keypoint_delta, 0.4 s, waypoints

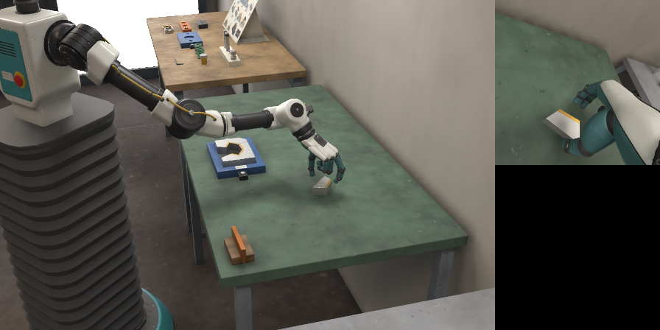R 206 862 1501, 0 100 0, 90 0 -44, 62, tips 15 8 125, 24 85 126, 6 86 126, -10 41 66, -22 39 60. Base. Camera 918, -2 48 88, 100 3 0

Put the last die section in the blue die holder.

R498501502496500501504499497t500499500i500500500m500500500r500500500l500500499 B500500500
